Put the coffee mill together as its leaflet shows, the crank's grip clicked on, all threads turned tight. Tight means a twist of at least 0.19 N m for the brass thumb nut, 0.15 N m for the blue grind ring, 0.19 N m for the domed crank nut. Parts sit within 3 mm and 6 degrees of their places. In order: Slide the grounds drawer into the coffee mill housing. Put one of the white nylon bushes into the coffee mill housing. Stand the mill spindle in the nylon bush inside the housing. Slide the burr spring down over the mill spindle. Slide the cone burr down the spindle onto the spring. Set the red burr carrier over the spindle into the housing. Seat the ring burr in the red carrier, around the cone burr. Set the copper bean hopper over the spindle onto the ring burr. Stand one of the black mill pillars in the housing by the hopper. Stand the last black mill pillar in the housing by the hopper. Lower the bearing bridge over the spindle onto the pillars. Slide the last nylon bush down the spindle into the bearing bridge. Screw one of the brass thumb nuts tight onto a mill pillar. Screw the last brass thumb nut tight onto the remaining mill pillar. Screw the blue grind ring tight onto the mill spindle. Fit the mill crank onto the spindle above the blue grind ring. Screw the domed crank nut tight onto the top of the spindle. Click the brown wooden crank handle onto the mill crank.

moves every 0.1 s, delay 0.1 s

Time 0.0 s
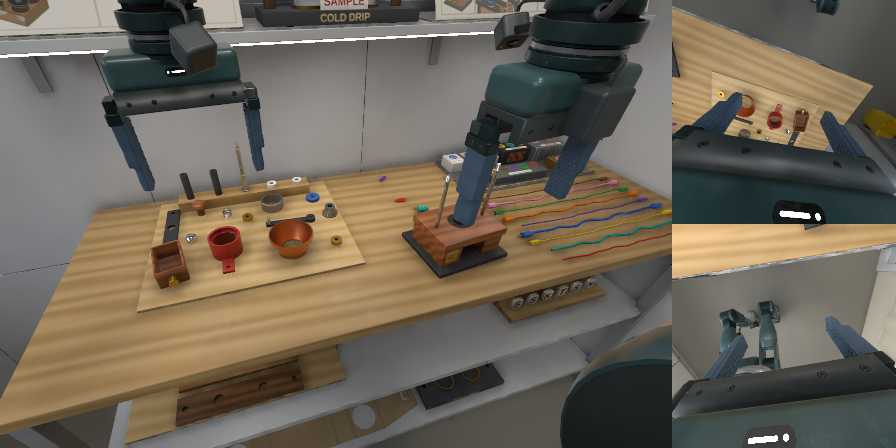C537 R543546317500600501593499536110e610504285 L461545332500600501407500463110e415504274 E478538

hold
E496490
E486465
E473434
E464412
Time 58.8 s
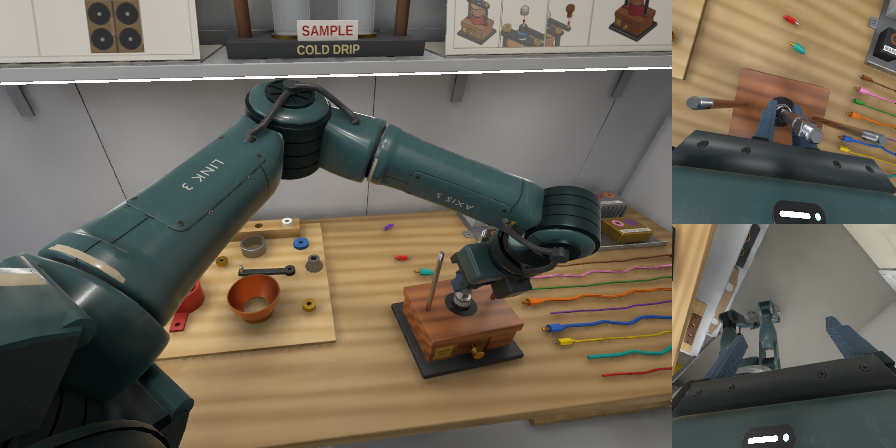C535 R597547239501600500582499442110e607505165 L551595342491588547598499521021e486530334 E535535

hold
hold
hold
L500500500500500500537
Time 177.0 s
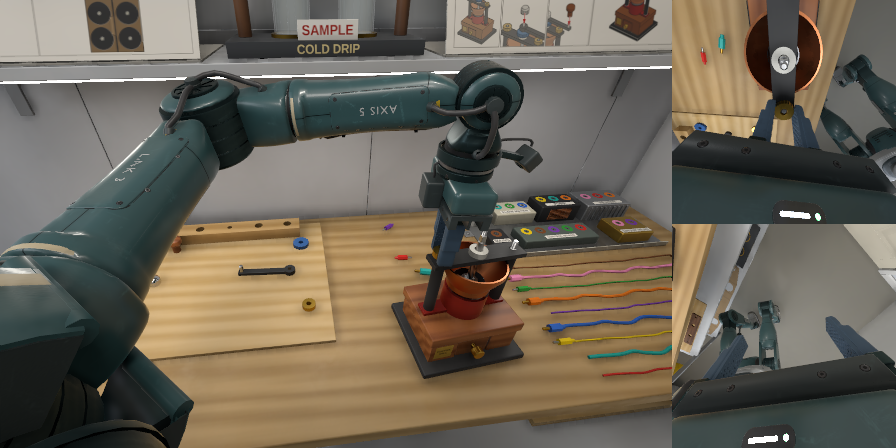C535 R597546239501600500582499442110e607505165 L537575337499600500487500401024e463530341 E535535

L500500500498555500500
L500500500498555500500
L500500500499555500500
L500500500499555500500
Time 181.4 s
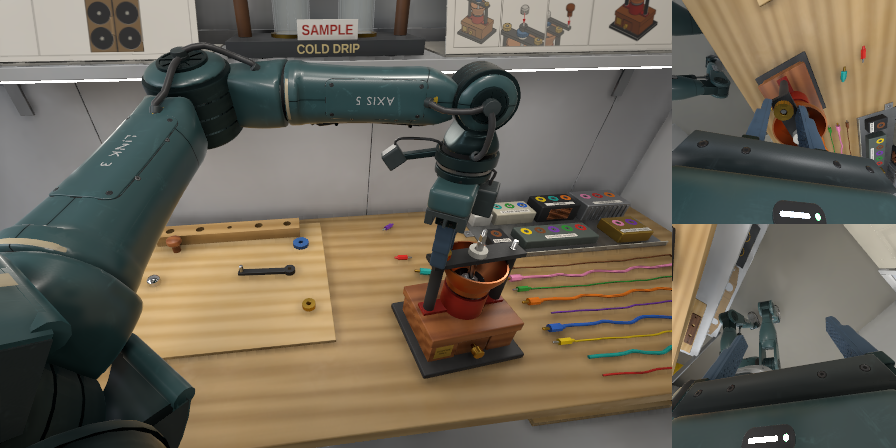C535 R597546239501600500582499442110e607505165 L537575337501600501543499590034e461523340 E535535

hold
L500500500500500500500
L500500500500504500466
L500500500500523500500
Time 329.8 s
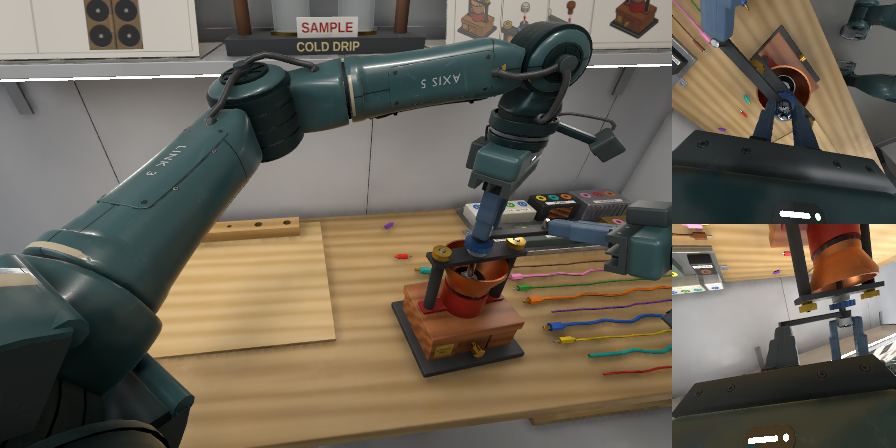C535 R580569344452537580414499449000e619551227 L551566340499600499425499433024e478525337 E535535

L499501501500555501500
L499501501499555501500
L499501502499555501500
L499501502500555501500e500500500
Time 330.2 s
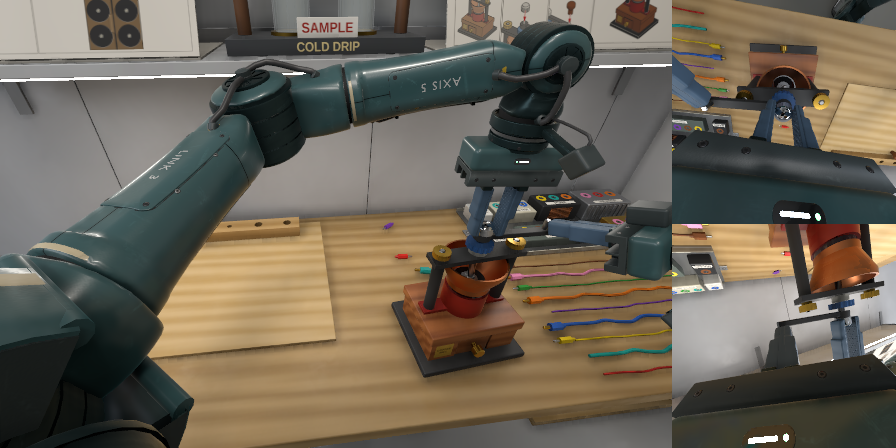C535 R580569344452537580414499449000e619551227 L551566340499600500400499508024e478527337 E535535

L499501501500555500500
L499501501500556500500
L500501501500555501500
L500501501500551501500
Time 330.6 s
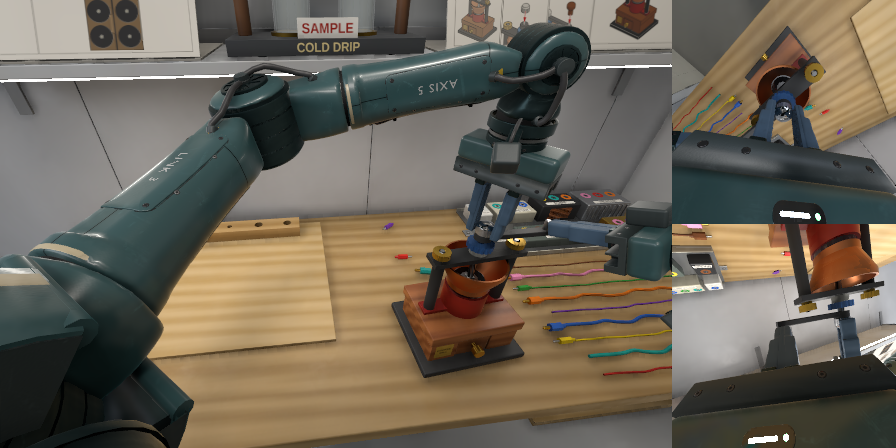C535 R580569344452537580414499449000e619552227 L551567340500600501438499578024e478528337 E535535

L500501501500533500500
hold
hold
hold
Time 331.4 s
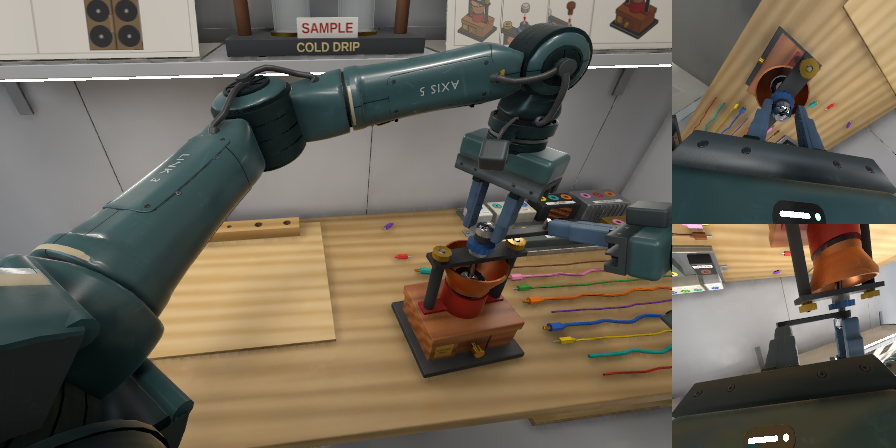C535 R580569344452537580414499449000e619552227 L551567340499600501433498574033e478529337 E535535

L500500500500441500500e500494499
L500500500500441500500
L500499500500441500500
L500500500500440501500
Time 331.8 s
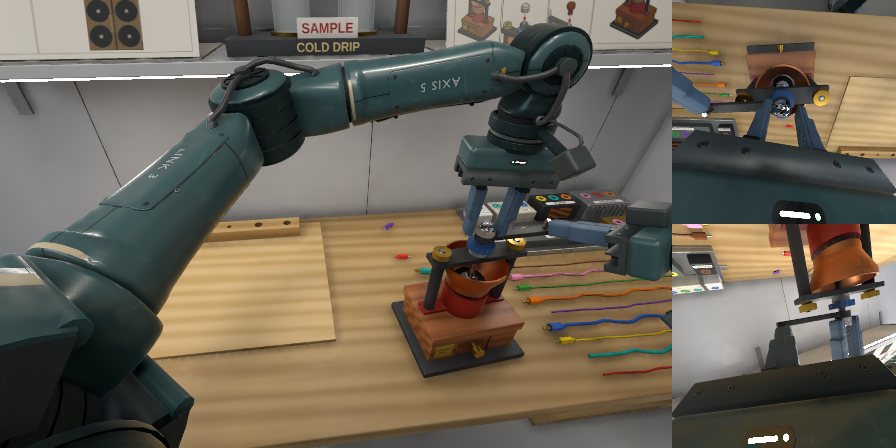C535 R580569344452537580414499449000e619552227 L551567340499600500400499496033e478527337 E535535

L500500500501440501500
L500500499501441500500
L500499499501441500500
L500500500500441500500
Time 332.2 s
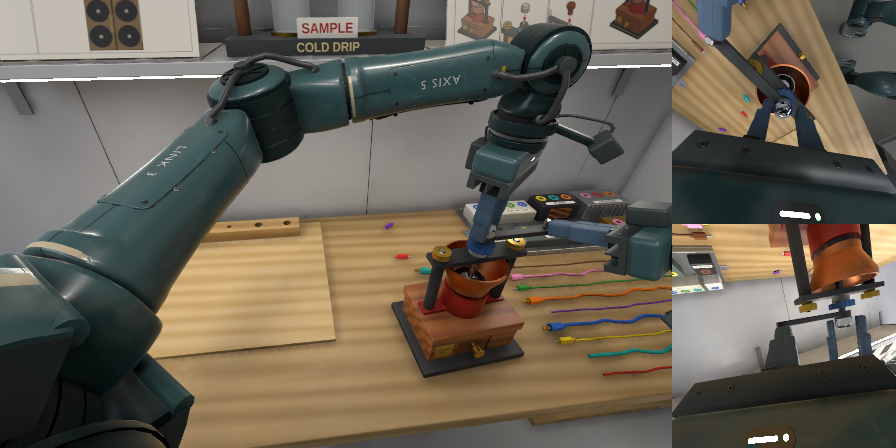C535 R580569344452537580414499449000e619552227 L551567340499600499440499420033e478526337 E535535

L501500500500441500500
L500500500501441500500e498493499
L500500500501441501500
L500500500500441500500
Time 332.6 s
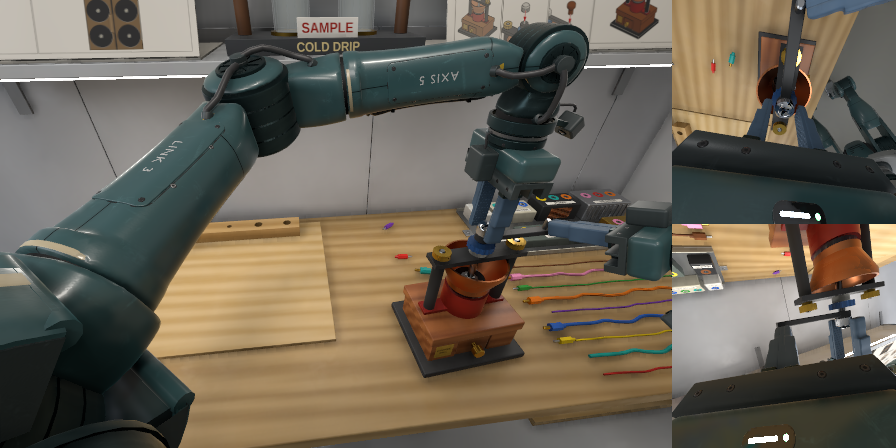C535 R580569344452537580414499449000e619551227 L551567340500600499522499403033e477524336 E535535

L500500500500440500500
L500500500500441501500
L501499500501441501500
L500500501501441500500
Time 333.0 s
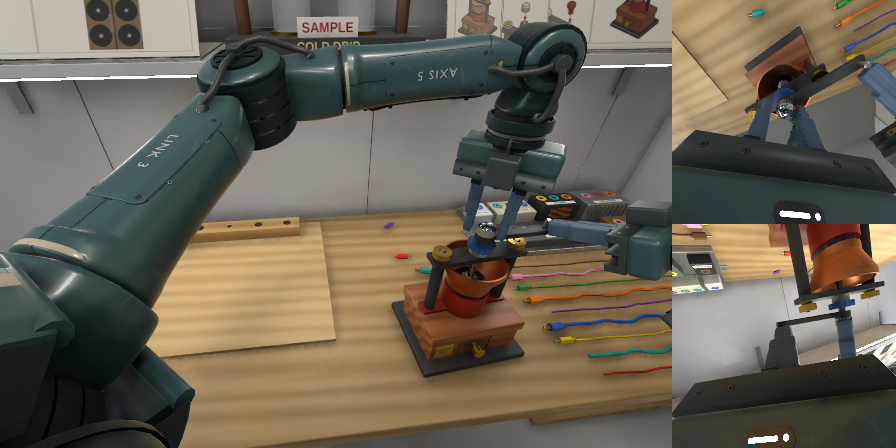C535 R580569344452537580414499449000e619551227 L551566340501600499589499455033e476522336 E535535

L500500500501440500500e498491498
L500500500500441500500
L500500500500441500500
L500500501500441501500
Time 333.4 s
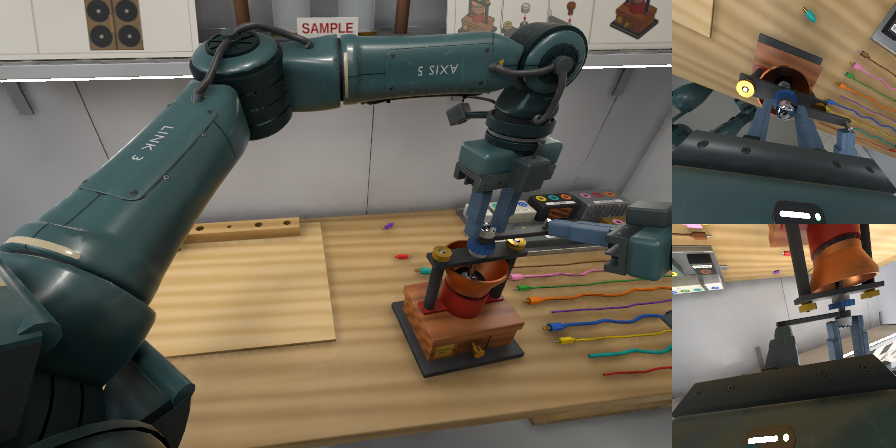C535 R580569344452537580414499449000e619552227 L551567340502600500592498540033e476518335 E535535

L500499500500440501500
L500500500501445501500
L499500500501466500500
L500500500500487500500
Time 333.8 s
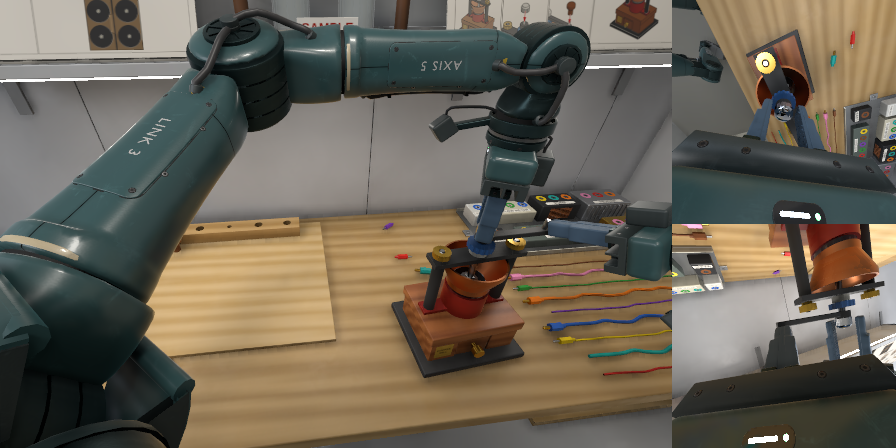C535 R580569344452537580414499449000e619552227 L551567340500600501533499594033e476516334 E535535

hold
L500501500500500500500
L500500500
hold
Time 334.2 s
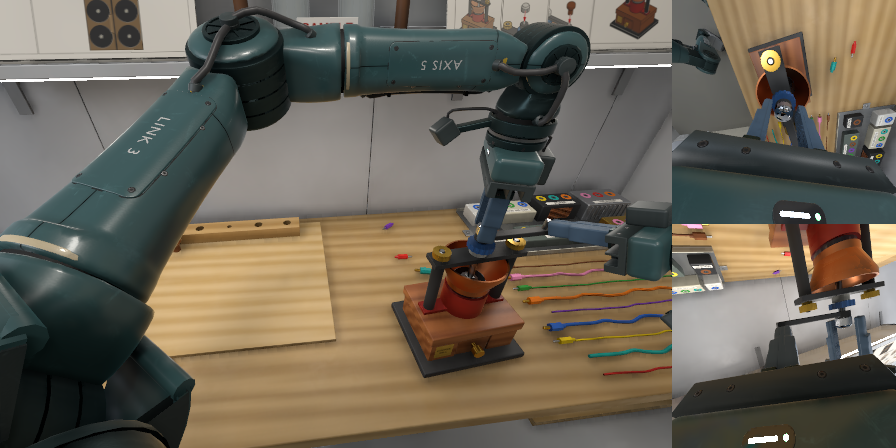C535 R580569344452537580414499449000e619552227 L551567340501600501529499596033e476515334 E535535

L500500500500504500467
L500500500500522500500
L500500500499540500500
L500500500499550500500
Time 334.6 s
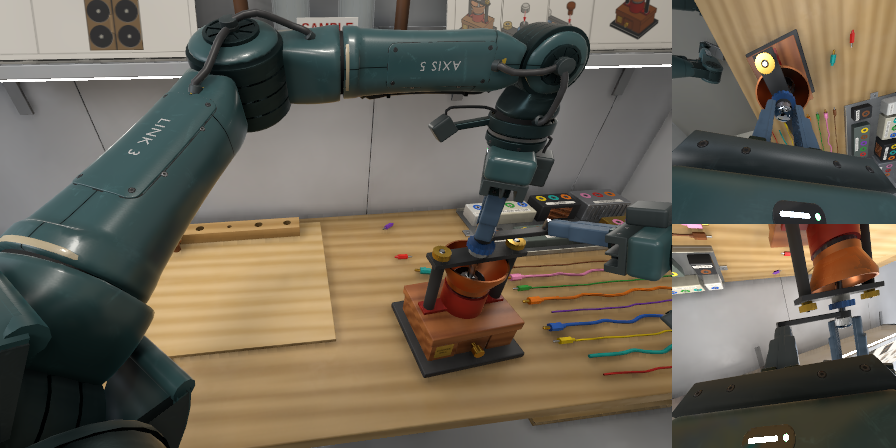C535 R580569344452537580414499449000e619552227 L551567341501600501549498587024e476516334 E535535

L500500499499552500500
L500500499499552500500e499503501
L500500499499551499500
L500500499499552500500
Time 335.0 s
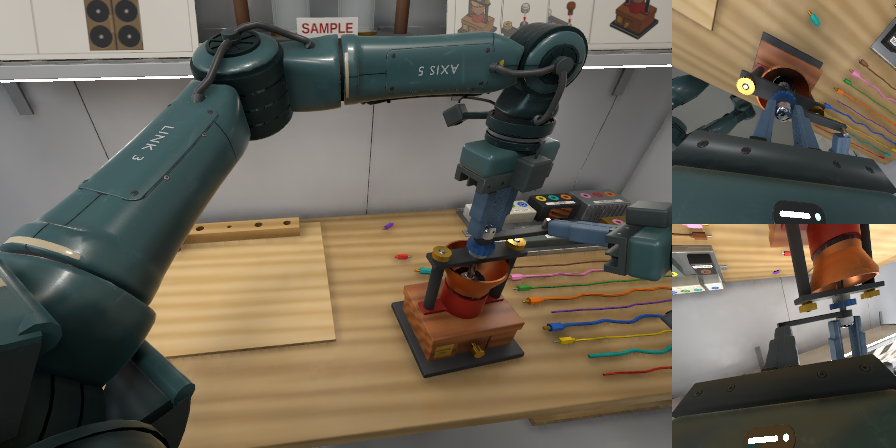C535 R580569344452537580414499449000e619552227 L551567340502600500598498521024e476519335 E535535

L500500499500553500500
L499500499500552500500
L499500499499551500500
L499500500499552500500
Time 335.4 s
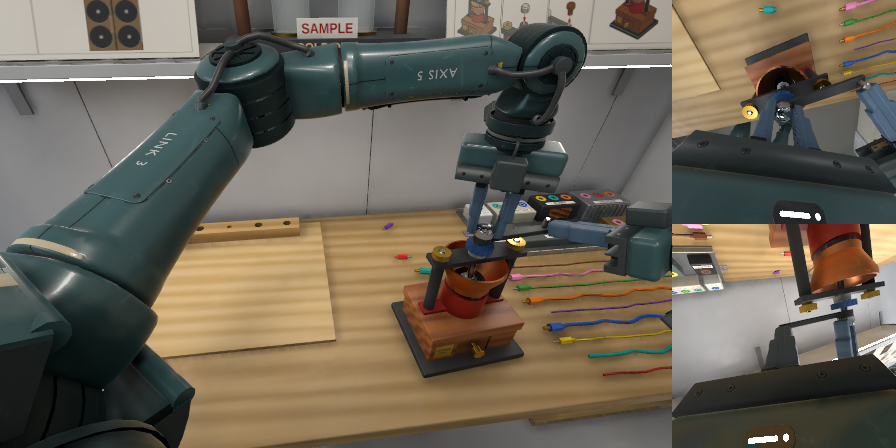C535 R580569344452537580414499449000e619552227 L551567340501600500590499456024e476521336 E535535

L499500500499553500500
L499500500499552500500
L499500500500551500500
L498500500500552500500
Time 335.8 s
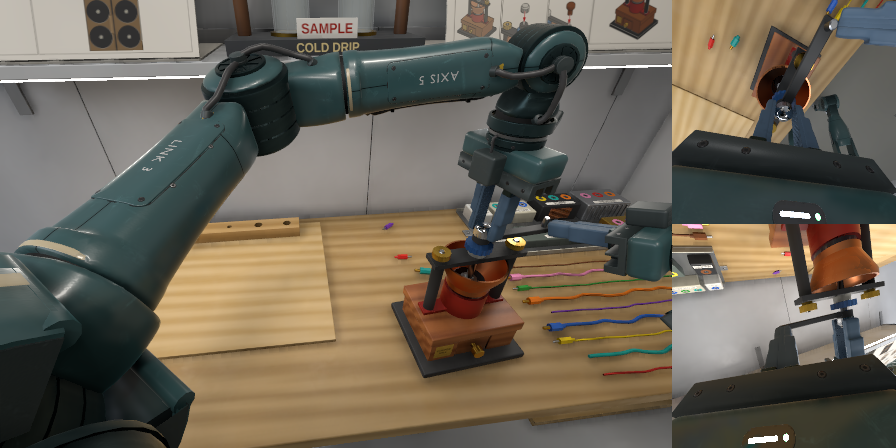C535 R580569344452537580414499449000e619552227 L551567340500600499532499405024e477523336 E535535

L498500500499551500500
L498500500499552500500
L498500500500551501500
L498500501500552501500
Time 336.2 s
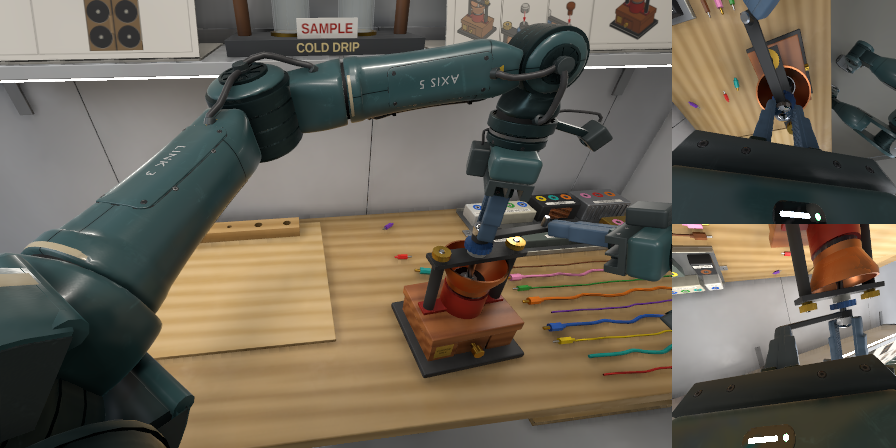C535 R580569344452537580414499449000e619552227 L551567340500600499458499409024e477525337 E535535

L499500501499550501500
L499500501499542500500e500498499
L499500501500535500500
L499500501500531500500
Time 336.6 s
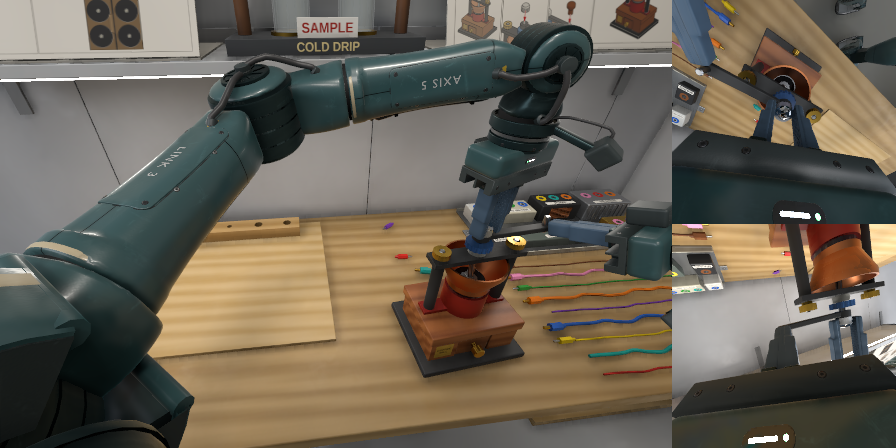C535 R580569344452537580414499449000e619551227 L551566340499600500410499456024e478526337 E535535

L499500501500530501500
L500500500500530501500
L500500500499529500500
L500500500499523500500
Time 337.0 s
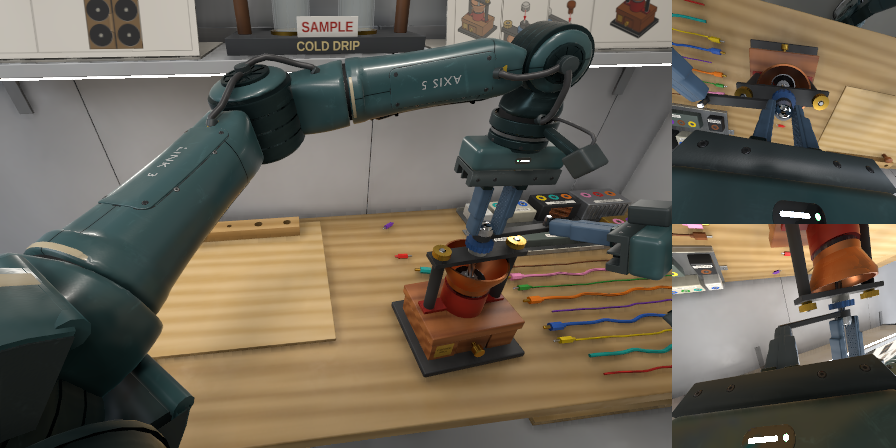C535 R581568343452537580414499449000e619551227 L551566340499600501400499497024e478526337 E535535

L499500500500516500500
L499500500500512501500
L500500500500511501500
L500500500500510500500
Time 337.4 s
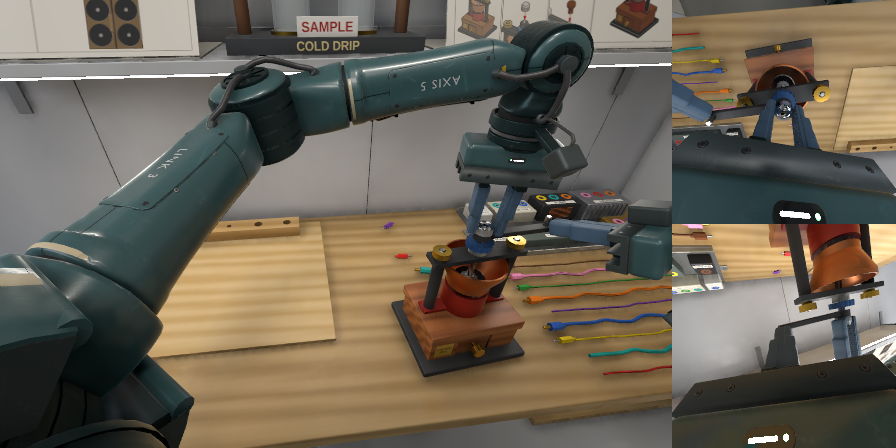C535 R581568343452537580414499449000e619551227 L551566340499600501402499520024e478527337 E535535

L500500500500512500500
L499500500499519500500
L500500500499526500500
L500500501500529500500
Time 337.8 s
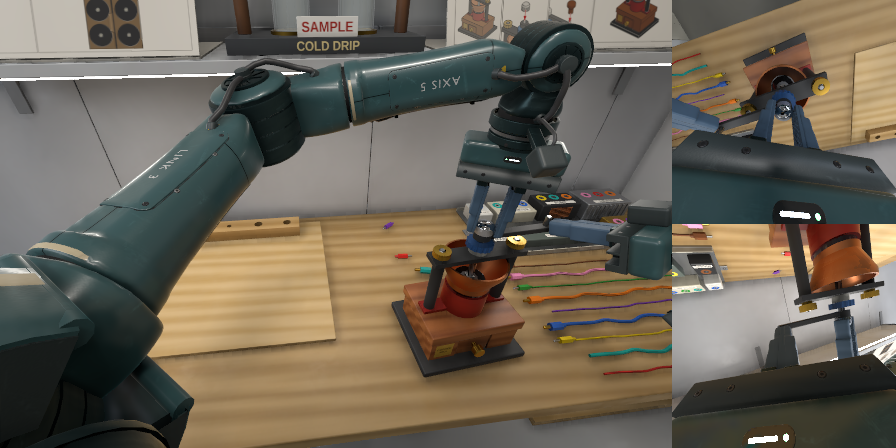C535 R580568344452537580414499449000e619551227 L551566340499600501409499542024e478527337 E535535

L500500500500528500500
L500500500500519501500
hold
hold
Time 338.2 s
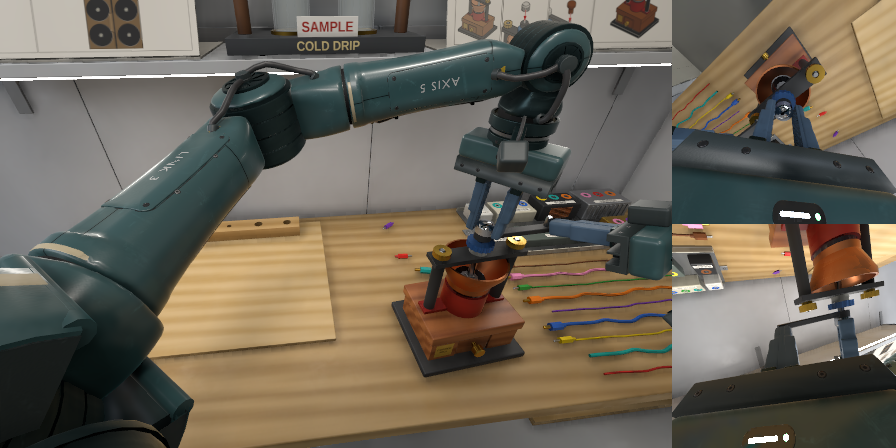C535 R581568344452537580414499449000e619551227 L551566340499600501427499568024e478528337 E535535

hold
hold
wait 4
L499501500500511500500
L499501500500522500500
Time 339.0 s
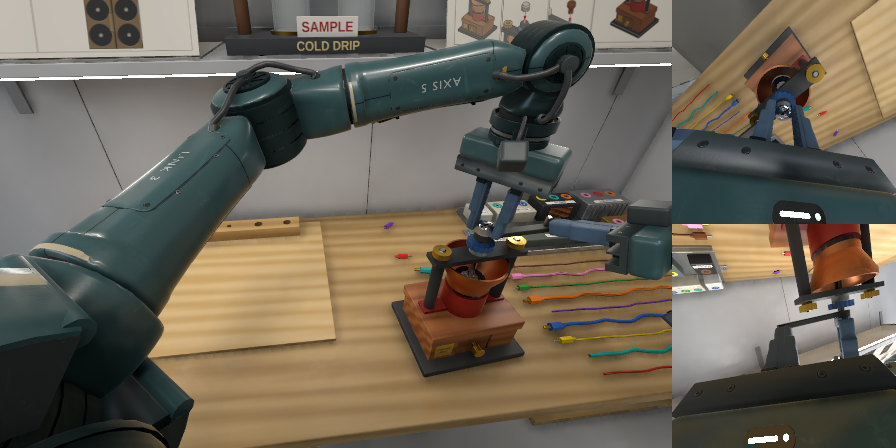C535 R581568344452537580414499449000e619551227 L551566340499600501427499568024e478528337 E535535

L500501500500527500500
L500500500500527500500
L500500500500527500500
L500500500500525500500
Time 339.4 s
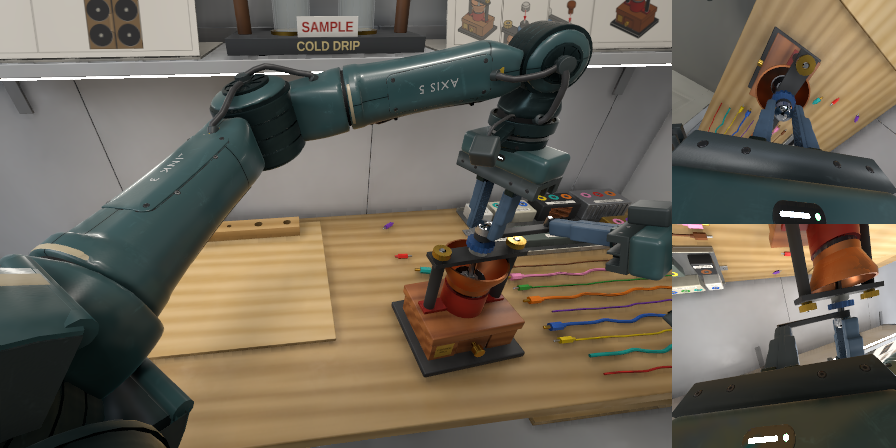C535 R581568343452537580414499449000e619551227 L551566340500600501454499589024e478528337 E535535

L501500500500516500500
hold
hold
L500500500
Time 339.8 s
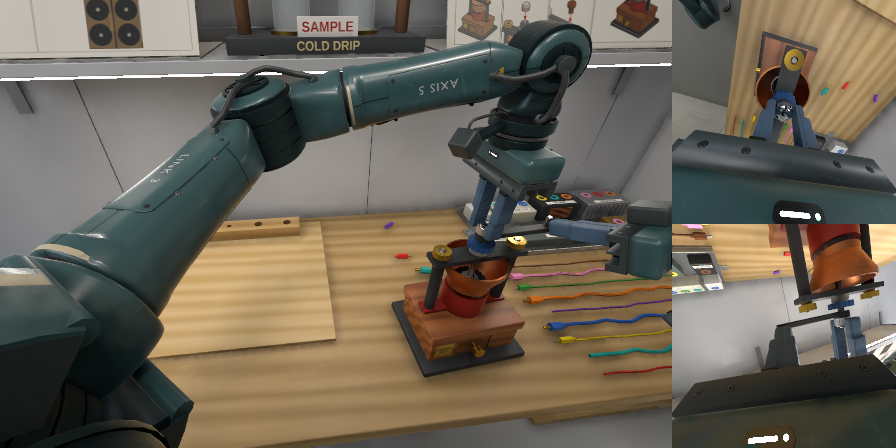C535 R580568344452537580414499449000e619551227 L551566340500600501477499597024e478529337 E535535

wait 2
L500500500500476500510
L500500500500452500509
L500500500501442501500
L500500500501441501500
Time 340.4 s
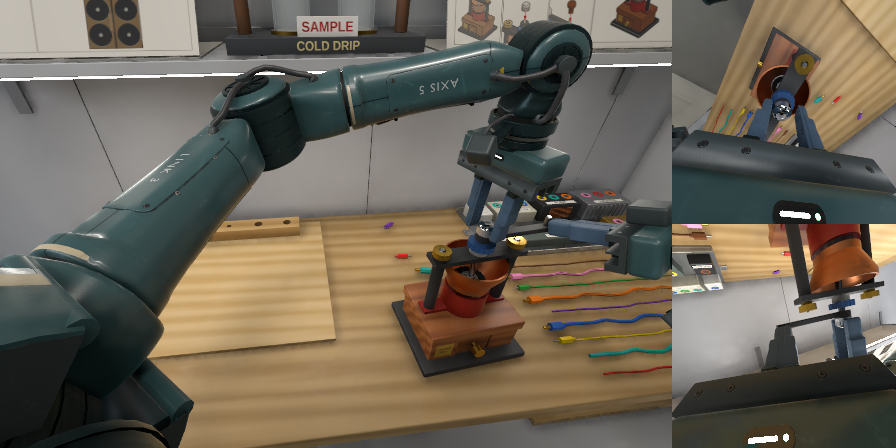C535 R580568344452537580414499449000e619551227 L551566340500600501445499583033e478528337 E535535

L500500500500441500500e499493499
L499500500500441500500
L499500500501441500500
L500500500501445500500
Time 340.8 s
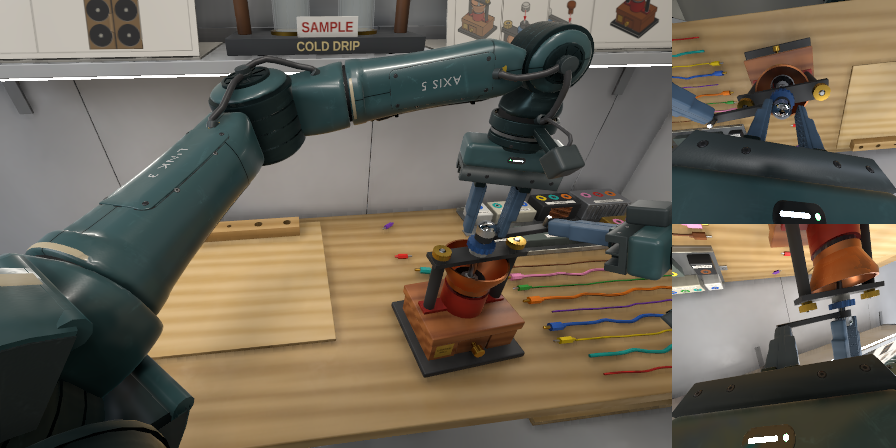C535 R580569344452537580414499449000e619551227 L551566340498600500400498500033e478526337 E535535

L500500500500464500500
hold
hold
hold
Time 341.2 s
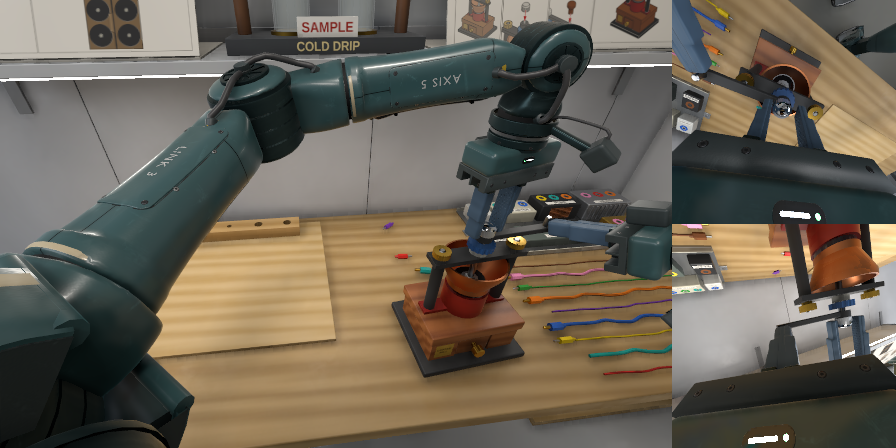C535 R580569344452537580414499449000e619551227 L551566340499600500409499459033e478526337 E535535

L500500500500513500467
L500500500500525500500
L501500500500530500500
L500500500500528500500
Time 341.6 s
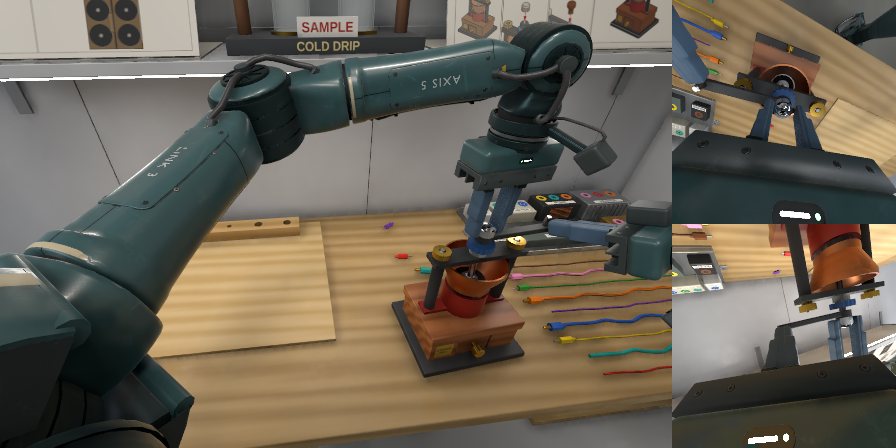C535 R580569344452537580414499449000e619551227 L551566340499600500403499476025e478526337 E535535

L500500500500518500500
hold
hold
hold
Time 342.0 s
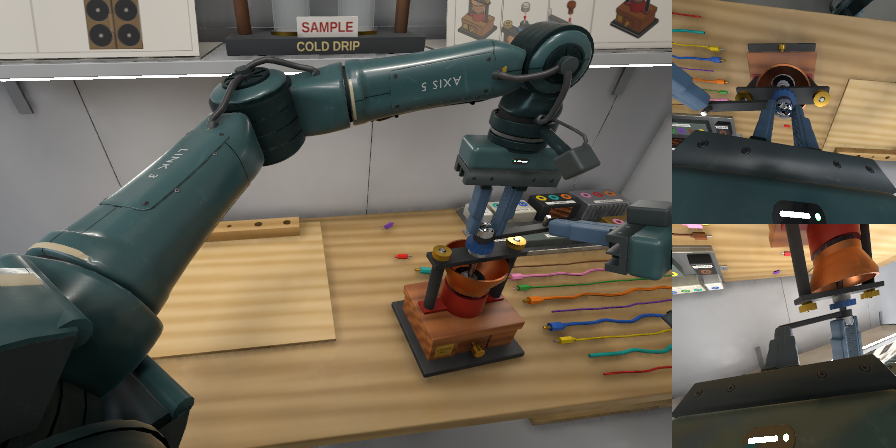C535 R580569344452537580414499449000e619551227 L551566341499600501400499503024e478527337 E535535

hold
L500500499499513500500
L500500500499527500500
L500500500500533500500
L499500500500532500500
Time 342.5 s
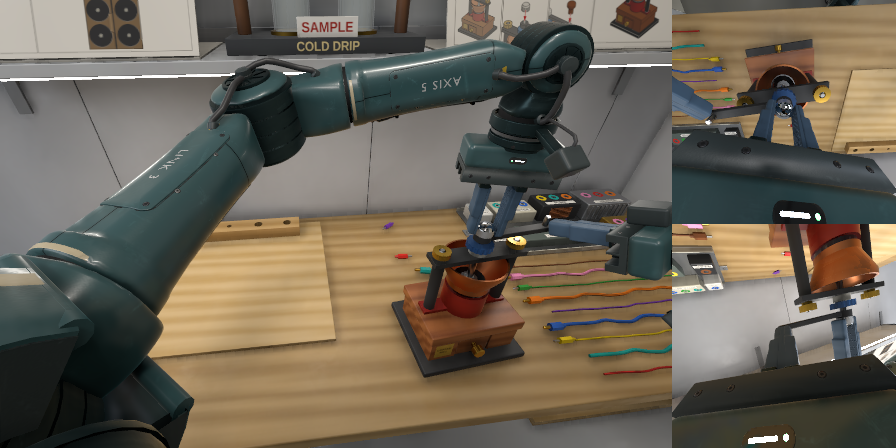C535 R580569344452537580414499449000e619551227 L551566341499600501404499528024e478527337 E535535

L499500499500532500500
L499500500499530500500
L500500500499519501500
L500500500500508501500
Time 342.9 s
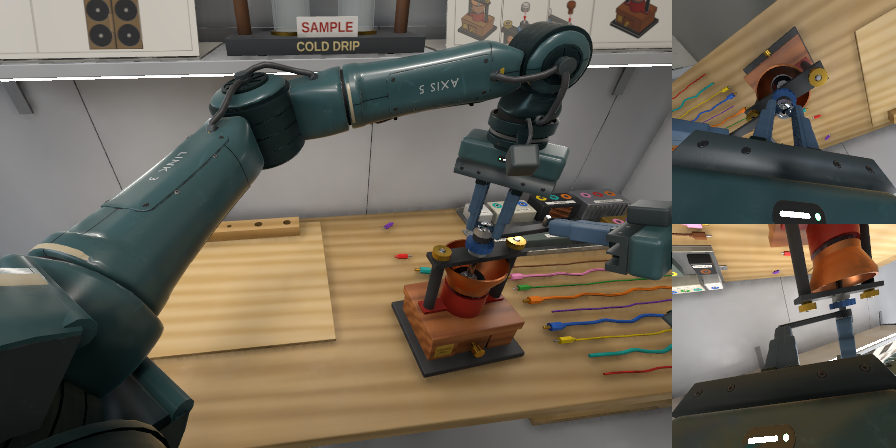C535 R580569343452537580414499449000e619551227 L551567341500600501422499563024e478528337 E535535

hold
L499500499
hold
hold
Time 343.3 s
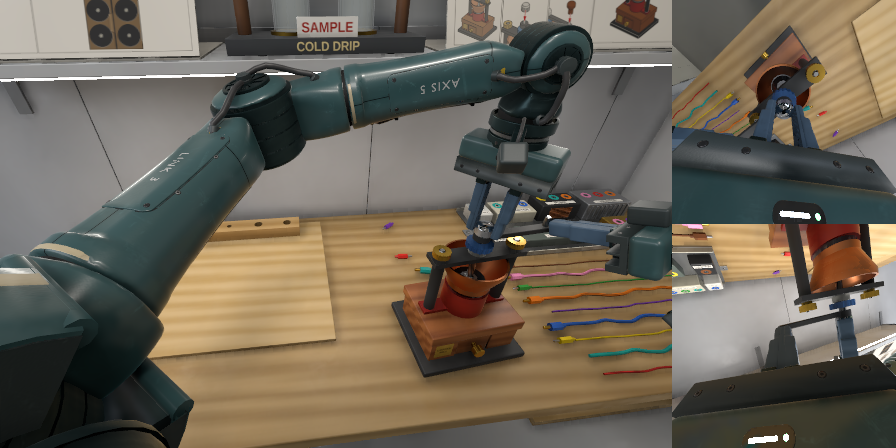C535 R581569343452537580414499449000e619551227 L551567341500600501426499568024e478528337 E535535

hold
L500500500500508500500
L500500500500516500500
L500500500500519501500
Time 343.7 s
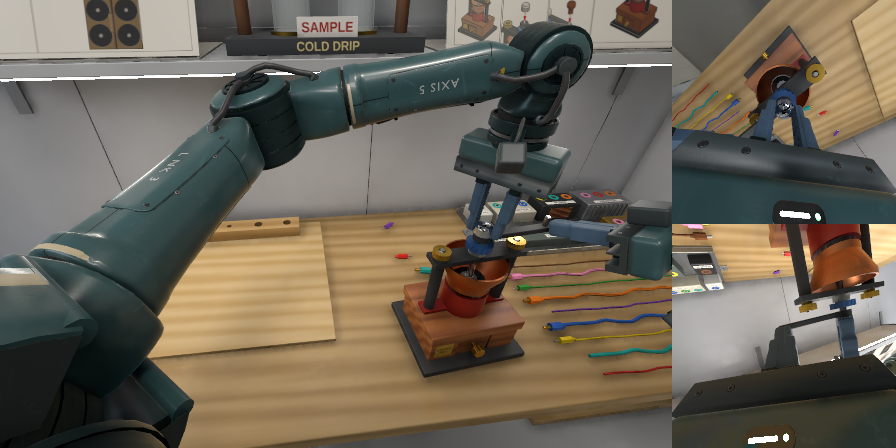C535 R581569344452537580414499449000e619551227 L551567340500600501429499570024e478528337 E535535

L500500500500518501500
L500500500500512500500
hold
hold
